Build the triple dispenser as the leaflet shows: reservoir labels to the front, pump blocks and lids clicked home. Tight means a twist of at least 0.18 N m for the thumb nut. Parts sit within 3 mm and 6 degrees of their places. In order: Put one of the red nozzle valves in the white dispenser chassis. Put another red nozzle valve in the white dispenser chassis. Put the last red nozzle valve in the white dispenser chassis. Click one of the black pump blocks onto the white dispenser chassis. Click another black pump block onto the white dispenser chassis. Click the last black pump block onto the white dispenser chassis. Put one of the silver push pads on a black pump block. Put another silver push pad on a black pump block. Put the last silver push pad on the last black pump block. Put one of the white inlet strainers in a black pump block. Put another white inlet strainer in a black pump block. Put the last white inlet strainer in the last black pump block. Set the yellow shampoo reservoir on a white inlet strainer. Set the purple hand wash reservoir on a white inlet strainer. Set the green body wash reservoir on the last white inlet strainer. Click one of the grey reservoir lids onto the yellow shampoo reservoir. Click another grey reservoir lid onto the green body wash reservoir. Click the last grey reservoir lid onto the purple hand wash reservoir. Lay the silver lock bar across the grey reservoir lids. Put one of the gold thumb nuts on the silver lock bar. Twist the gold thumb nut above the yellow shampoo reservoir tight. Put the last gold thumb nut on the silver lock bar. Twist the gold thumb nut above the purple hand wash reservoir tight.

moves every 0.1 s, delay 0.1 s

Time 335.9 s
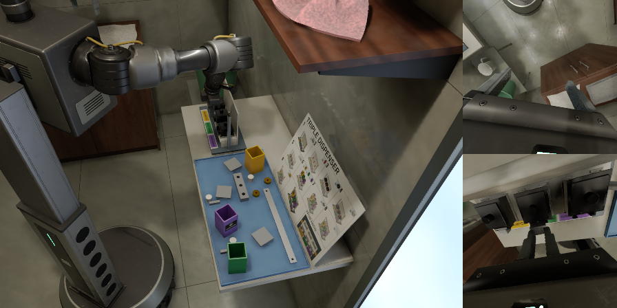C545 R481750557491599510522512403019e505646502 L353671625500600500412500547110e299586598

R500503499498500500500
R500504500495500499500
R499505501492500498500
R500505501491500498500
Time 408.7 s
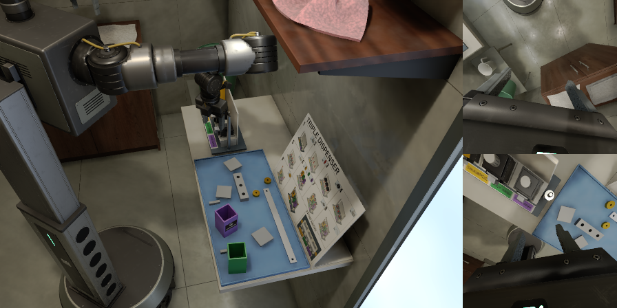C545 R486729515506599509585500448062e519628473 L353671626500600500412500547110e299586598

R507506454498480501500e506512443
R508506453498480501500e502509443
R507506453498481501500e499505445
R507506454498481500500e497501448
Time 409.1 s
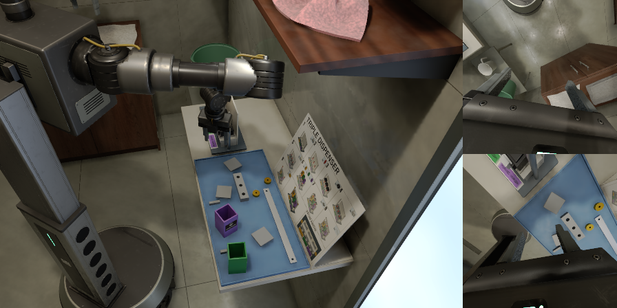C545 R488732496502600507597500474062e521632450 L352671626500600500412500547110e299585598

R507506454499480500504
R507506456499480500500
R507506454498480500500
R507506454498480500500
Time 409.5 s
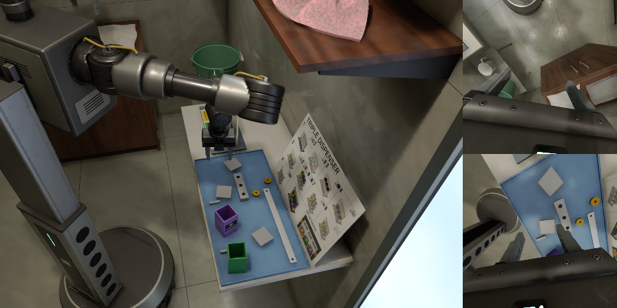C545 R491735475500600505600500506066e518633428 L352671626500600500412500547110e299586598

R507506453498480500500
R508505454498480499500
R508505453498481499500
R508505451498481499500
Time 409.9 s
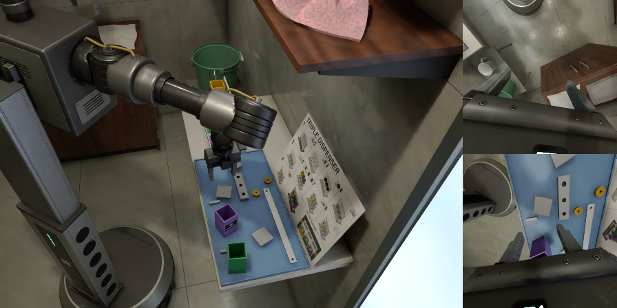C545 R494737458499600503595500530066e510632408 L353671626500600500412500547110e299586598

R507506450499483499500
R507506450499486499500
R505508455499490500500
R504510465499494500500e487492484
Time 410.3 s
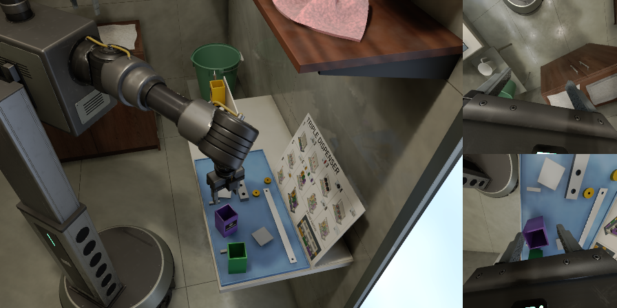C545 R497740435500600500584500554066e499628390 L352671625500600500412500547110e299586598

R503512479e499495497
R502512491e506497506
R501509499e507499508
hold
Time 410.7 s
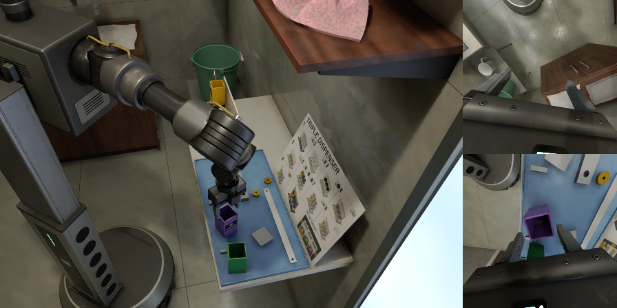C545 R498745427500600500583501556066e496626388 L352671626500600500412500547110e299586598

hold
hold
hold
hold
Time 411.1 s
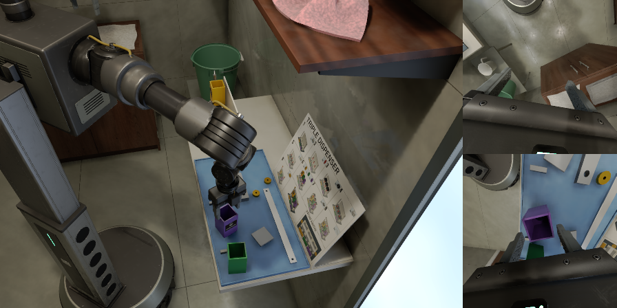C545 R498745427500600500583500556066e497626389 L352671626500600500412500547110e299586598

R498503501
R497506502e507501508
R498509501e510501511
R499511501e510502513
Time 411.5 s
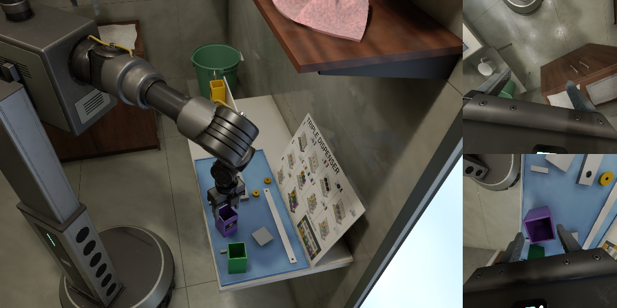C545 R497747427500600500583501556066e498626390 L352671626500600500412500547110e299586598

R500512500e510503513
R500512500e510504513
R500509500e508503510
R500506500500500500478e506502508
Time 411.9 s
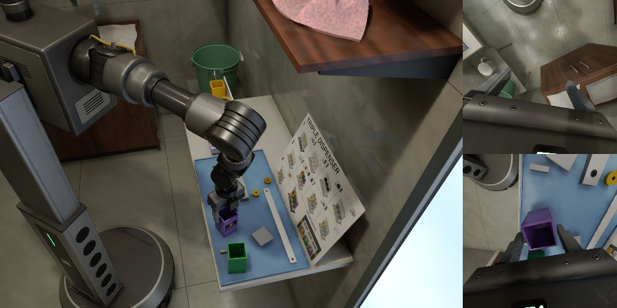C545 R497751428500600500583500556066e503627395 L352671626500600500412500547110e299586598

hold
hold
R499500500
R499499500
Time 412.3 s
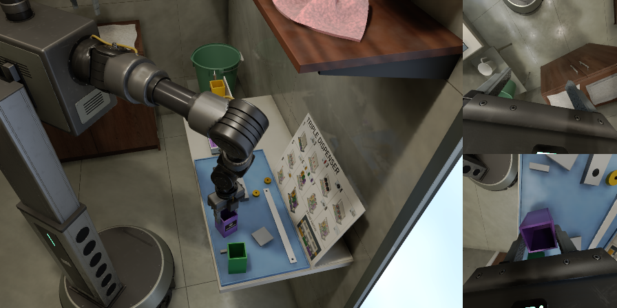C545 R497753428500600500583500556055e504628398 L352671626500600500412500547110e299586598

R499494500
R500488502e496491495 Le500500500
R499484511500501500500e498492499
R496483523500504500500
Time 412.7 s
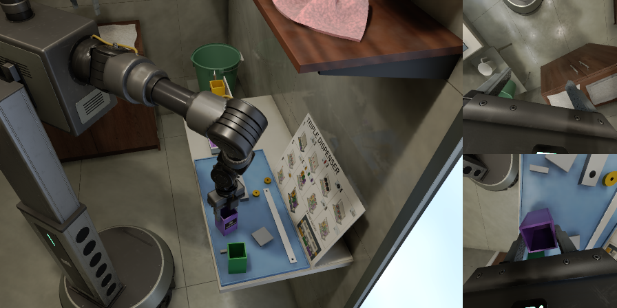C545 R497750428500600500583500556055e503626396 L353671625500600500412500547110e299586598

R493485537500510500500
R491487548500516500500
R488488554500522500500
R487488554500526500500
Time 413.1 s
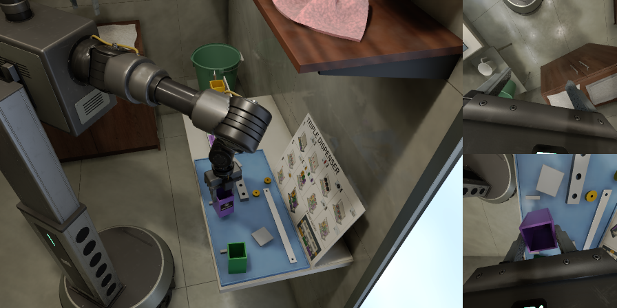C545 R494743444500600500591500541055e506628401 L352671625500600500412500547110e299586598

R485487553500529500500
R484485553500530500500
R484485551499530500500
R484485552500530500500e516510561
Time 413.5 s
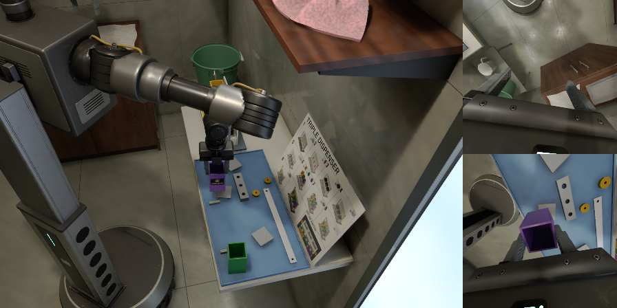C545 R488738466500600500600500502055e515635418 L353671625500600500412500547110e299586598

R485485553500530500500e513504566
R486484552500529500500e508500566
R486484552499530500500e504498566
R487484553500530500500e500494563
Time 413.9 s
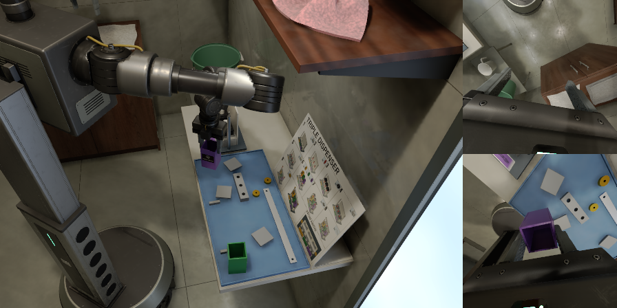C545 R483731488500600500592500461055e521638444 L353671626500600500412500547110e299586598

R490484553500530500500e496487560
R492484553500529500500e493480557
R497485554500529500500e491481550
R503486554500529500500e490483542
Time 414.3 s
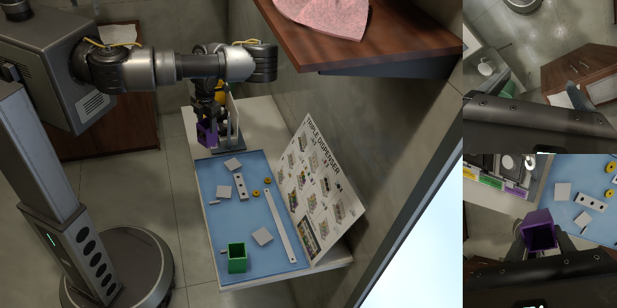C545 R479725511500600500567500426055e520633470 L352671626500600500412500547110e299586598

R513488552501528500500
R522490548501527500500
R530495539501521500500
R534500530500515500500
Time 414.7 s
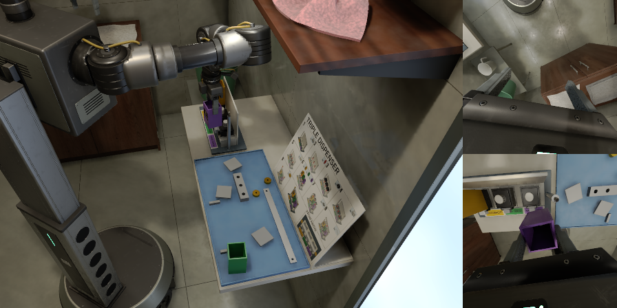C545 R485720531500600500534500406055e516628484 L352671626500600500412500547110e299586598

R530507519500509499500
R522511510501505499500
R511513504
R504510500
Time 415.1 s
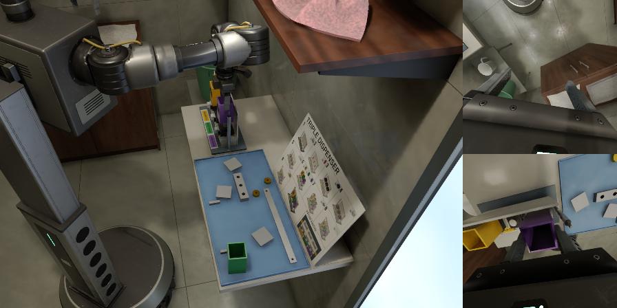C545 R496723539500600500522500403055e515629487 L353671626500600500412500547110e299586598

R500506499
hold
hold
hold
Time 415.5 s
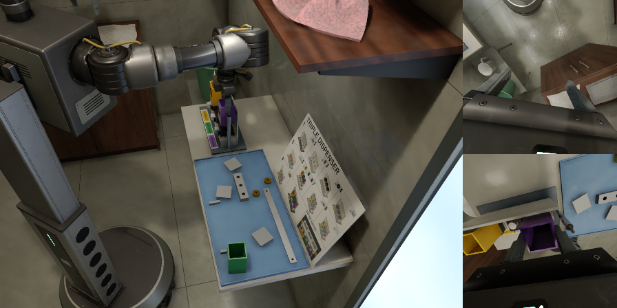C545 R497726539500600501522501403055e515631486 L352671626500600500412500547110e299586598

R499504500
R498508499
R499511499
R500512500
